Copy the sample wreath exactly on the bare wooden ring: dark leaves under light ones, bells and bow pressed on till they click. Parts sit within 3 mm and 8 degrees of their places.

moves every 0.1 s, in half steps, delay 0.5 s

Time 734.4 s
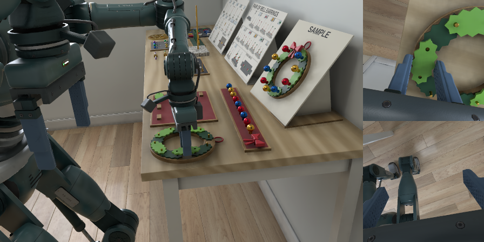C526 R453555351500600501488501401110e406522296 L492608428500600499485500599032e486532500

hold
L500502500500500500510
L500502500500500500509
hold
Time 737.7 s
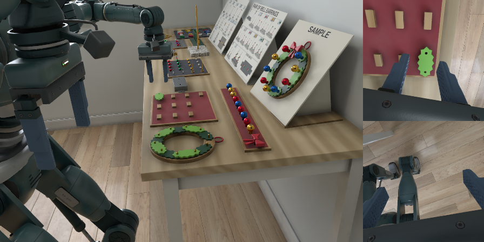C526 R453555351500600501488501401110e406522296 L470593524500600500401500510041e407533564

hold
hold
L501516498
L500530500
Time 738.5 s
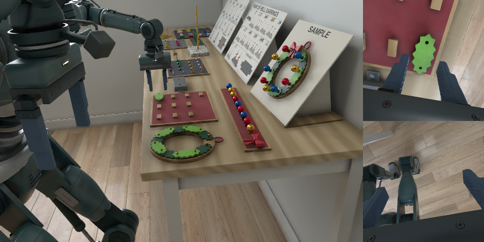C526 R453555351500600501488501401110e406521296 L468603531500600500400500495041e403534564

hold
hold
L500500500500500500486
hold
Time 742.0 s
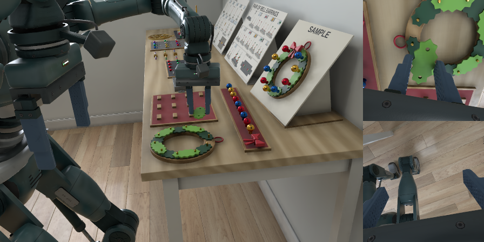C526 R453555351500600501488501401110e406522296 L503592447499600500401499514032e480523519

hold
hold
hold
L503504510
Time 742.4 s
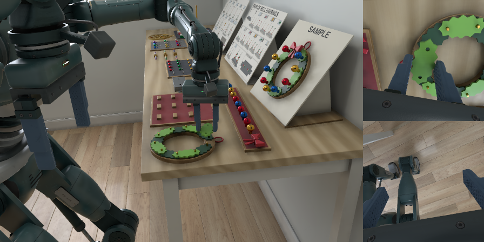C526 R453555351500600501488501401110e406521296 L506601439499600500401499516032e484528509

L505512516
L503522515500502500500
L501526508
L502522504
L502516501
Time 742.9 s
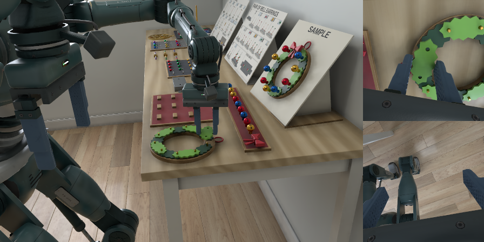C526 R453555351500600501488501401110e406521296 L506602440499600500401499516032e484529509

L500512500
L500510500
L500510500
L500510500
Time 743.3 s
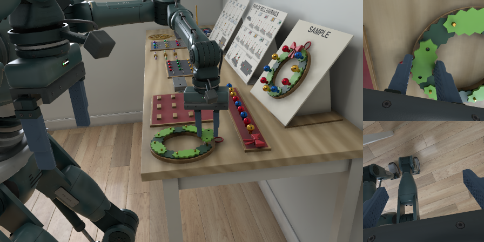C526 R453555351500600501488501401110e406521296 L507606442499600500401499517032e483531510

hold
hold
hold
L500502500500500500510
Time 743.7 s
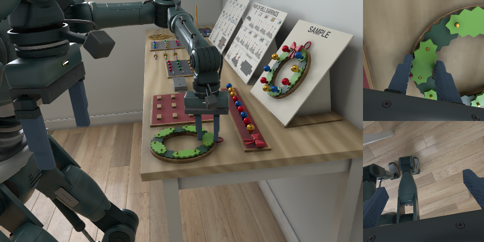C526 R453555351500600501488501401110e406521296 L507609443499600500401499517032e483532510

L500502500500500500509
hold
hold
L502486501
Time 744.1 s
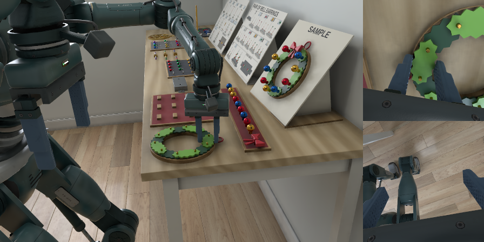C526 R453555351500600501488501401110e406521296 L507610443499600500401499517032e483533510

L503460502500498500500
L514438511500494500495e496464512
L536428525500490500500e492460519
L558440543500488500496e491470521
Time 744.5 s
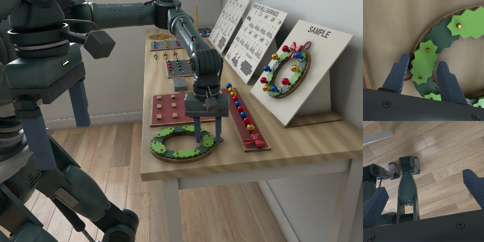C526 R453555351500600501488501401110e406521296 L507610443499600499401499517041e483533510

L576460559500486500500
L585482566501486498500
L586498565501486498500
L575512556500488500500
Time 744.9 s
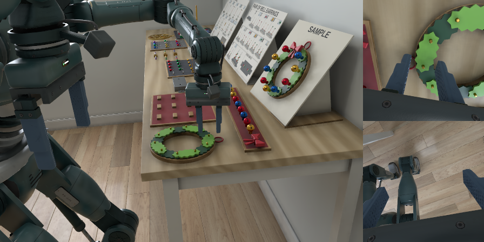C526 R453555351500600501488501401110e406521296 L511599445499600499401499513036e483527512

L560522547500490500500
L539530531501492498500
L520532516
L508526506501498498500
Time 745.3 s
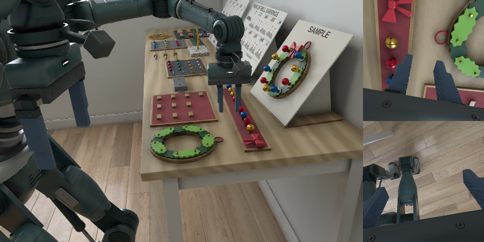C526 R453555351500600501488501401110e406522296 L525594456500600500400500504032e481525515

hold
hold
hold
hold
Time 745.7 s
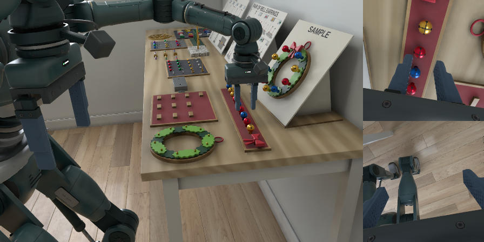C526 R453555351500600501488501401110e406522296 L536599465500600500400500497032e482529514

L503522500e503504492
L504542498
L502544497
L501530498
L500516500
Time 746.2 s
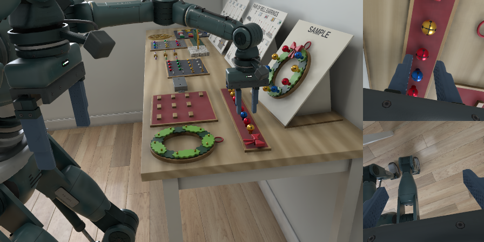C526 R453555351500600501488501401110e406522296 L537601465500600500400500497032e482531514

L500506500
hold
L500500500500498500478
hold
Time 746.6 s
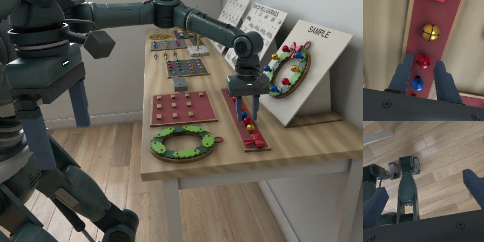C526 R453555351500600501488501401110e406521296 L537608465500600500400500497032e483533512

hold
hold
hold
hold
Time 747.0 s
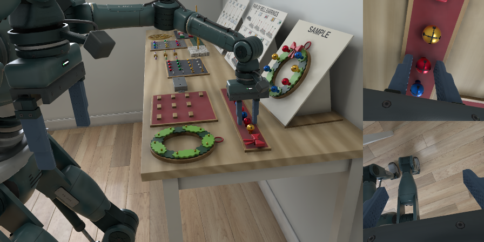C526 R453555351500600501488501401110e406521296 L538610465500600500400500496032e483534512

L500476500
L494450498
L474432495500496500500
L446436491500494500500e486456535
L420452486500492500500
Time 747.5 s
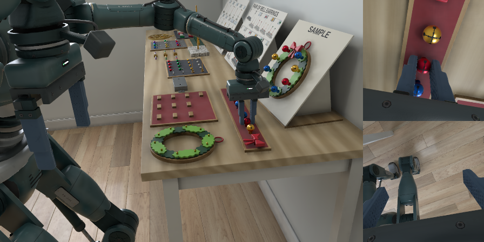C526 R453555351500600501488501401110e406522296 L538610465500600500400500496020e483534512

L402474482499492502500
L400492482499492502500
L404506483500492503500
L420518486500492503500
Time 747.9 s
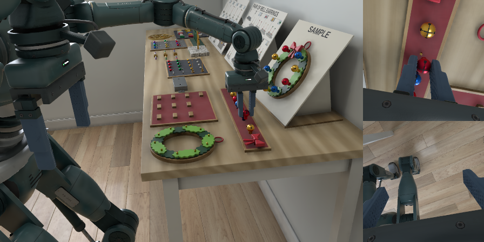C526 R453555351500600501488501401110e406521296 L535601464500600500400500495020e482530515

L439526488
L463528492500496500500
L482528496e502504497
L494518501
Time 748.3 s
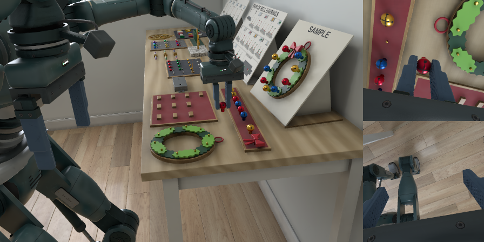C526 R453555351500600501488501401110e406522296 L517594461501600500401501489020e477525524

hold
L500502500
hold
L501502498
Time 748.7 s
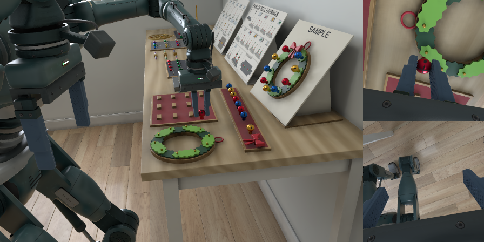C526 R453555351500600501488501401110e406522296 L503599459500600500401500485020e476527526

L501512498
L498522499
L498522499
L500516500
L502514501
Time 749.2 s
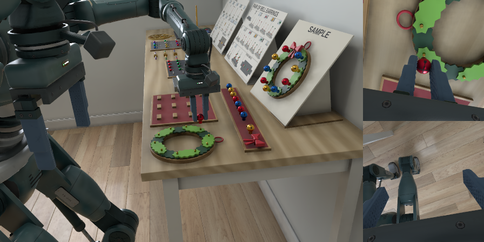C526 R453555351500600501488501401110e406522296 L503601459500600500401500485020e476527526

L500516500
L500522500
L500526500499500502500
L500520500
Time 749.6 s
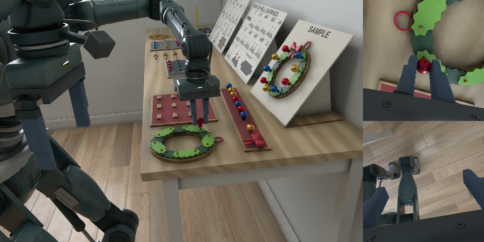C526 R453555351500600501488501401110e406521296 L503605458500600500401500485020e477529525

hold
L500512500
L500504500
L500500500
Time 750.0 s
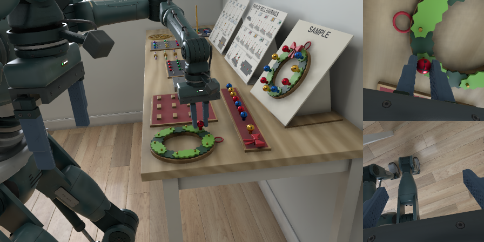C526 R452555351500600501488501401110e406521296 L503607458501600500401501485020e477529525

L500496500
hold
hold
hold
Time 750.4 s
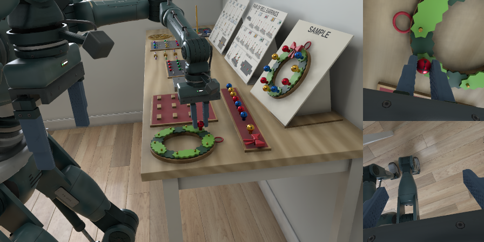C526 R452555351500600501488501401110e406522296 L503607458500600500401500485020e477530525

L500500500
L500502500500500500511
hold
L500502500
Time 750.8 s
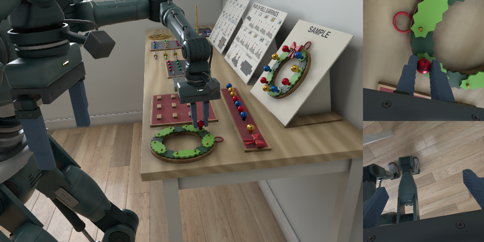C526 R453555351500600501488501401110e406522296 L503606458500600499401500485020e477529525

hold
L500496500
L500474500
L506448499
L528434497500504500500
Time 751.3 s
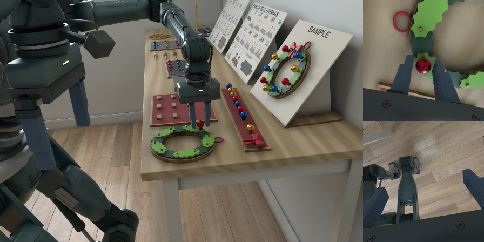C526 R453555351500600501488501401110e406521296 L503606458500600499401500485031e477530526

L556434493502506501500e511468476
L585454488502508501500e520476458
L604476487500508500500
L607500487500508500500
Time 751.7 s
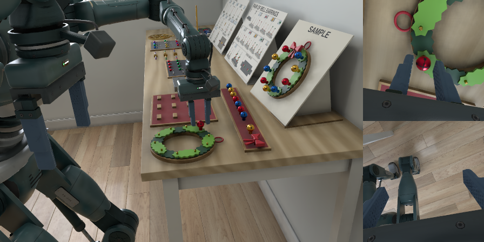C526 R453555351500600501488501401110e406521296 L503601458500600499401500485031e476527526

L598516488500508500500
L579532490501508498500
L555542495500506497500
L530544498500504497500
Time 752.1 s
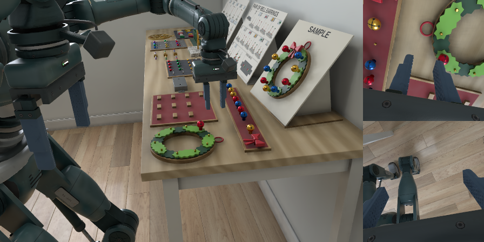C526 R453555351500600501488501401110e406522296 L517592457500600500401500489031e479523521

L511536499
L503522500501502498500
hold
hold
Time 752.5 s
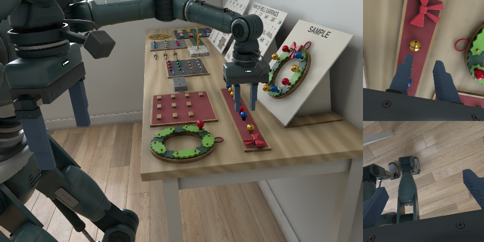C526 R453555351500600501488501401110e406522296 L535595454499600500400499495031e484527509

hold
L501520498e501506496
L501540498500498500500e501516493
L501542498e502520491
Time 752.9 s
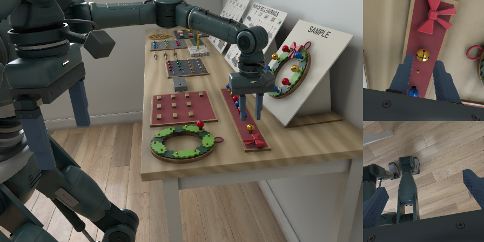C526 R453555351500600501488501401110e406522296 L538602454500600500400500497031e485531505

Re498494499 L502528501e502512494
L500518500
hold
hold
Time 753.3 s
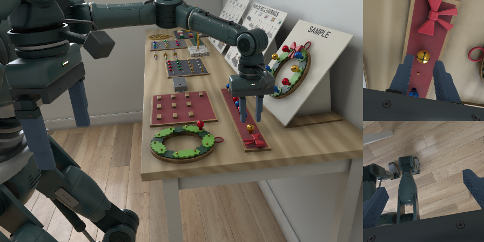C526 R453555351500600501488501401110e406522296 L538606454500600500400500496031e485533504

hold
L499500502500500500480
hold
hold
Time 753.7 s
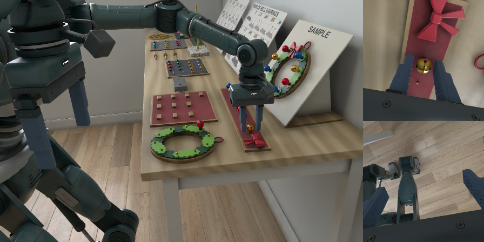C526 R453555351500600501488501401110e406521296 L538610454500600500400500496031e485535503

hold
hold
hold
hold
hold
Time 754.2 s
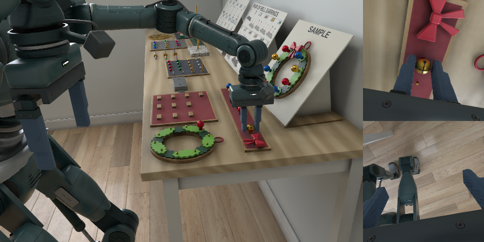C526 R453555351500600501488501401110e406521296 L538610454500600500400500496021e485535503

L500474500
L494448501
L476424504498496499500
L453422511500494500500
L425438518500494500500e478456564
L403462521500494500500e471462569
L390482523500494500500
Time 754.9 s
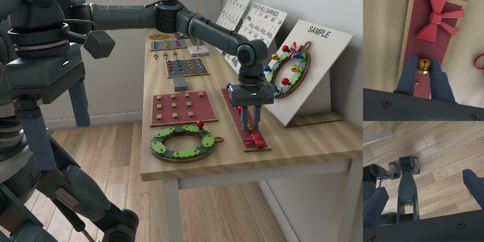C526 R453555351500600501488501401110e406522296 L538608454500600500400500496020e485534504

L388496524499494502500
L390508523500494503500
L400518521502494501500
L421530517502494501500e479506534
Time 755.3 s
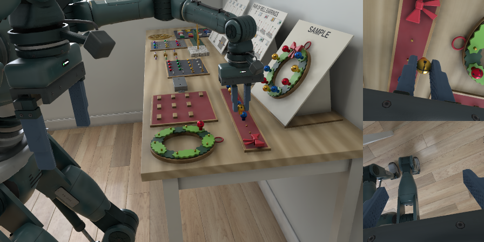C526 R453555351500600501488501401110e406521296 L529593456501600500400501493020e482526514

L442540513e487510520
L467540507499498502500
L486534502
L497520500500498500500
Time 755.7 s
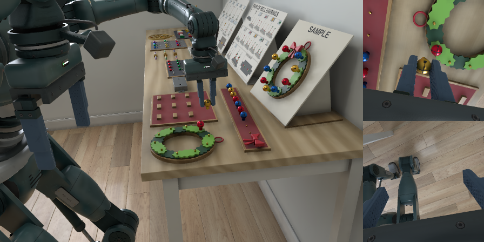C526 R453555351500600501488501401110e406522296 L506591461502600500401502488020e475523528

hold
hold
hold
L500512500
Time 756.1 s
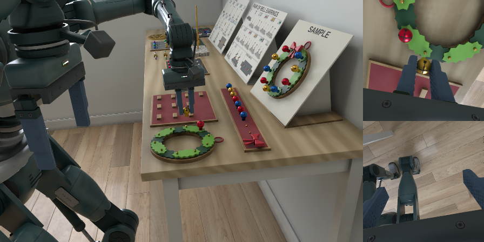C526 R453555351500600501488501401110e406521296 L493598464501600500401501485020e471525533

L500522500500502500500
L500524500
L502518501
L502514501
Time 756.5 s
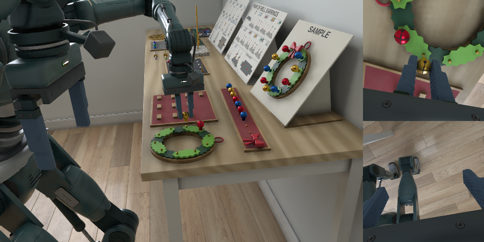C526 R453555351500600501488501401110e406521296 L493601464501600500401501484020e472526533

L500514500
L500516500
L500522500
L500522500
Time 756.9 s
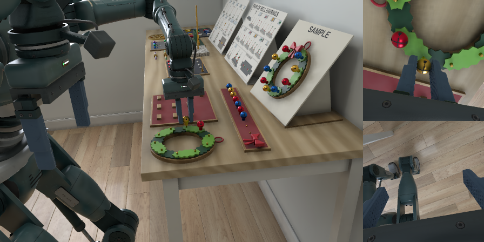C526 R453555351500600501488501401110e406521296 L493605464501600500401501485020e472529532

hold
L500512500
L500504500
L500500500
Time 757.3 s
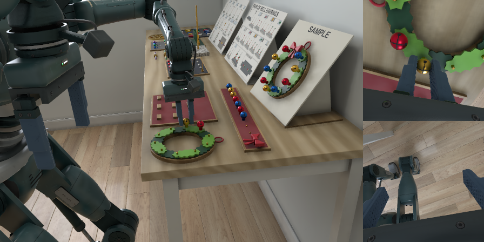C526 R452555351501600501488501401110e406521296 L493606464502600500401502485020e472529532

L501496498
hold
hold
L500498500
hold
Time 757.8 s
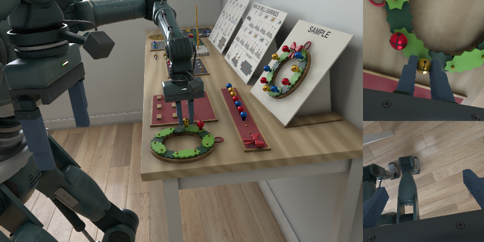C526 R453555351500600501488501401110e406522296 L493606464501600500401501485020e472529533

hold
hold
hold
L499498502
hold
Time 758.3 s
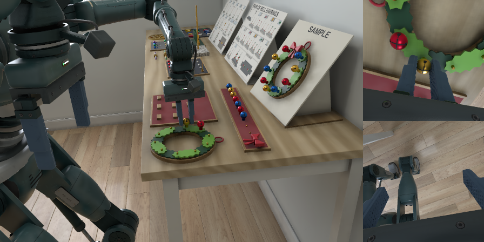C526 R453555351500600501488501401110e406521296 L493606464501600500401501485020e472529532

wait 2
L500502500
L500506500499500502511
hold
L500502500500500500500
hold
L498496499
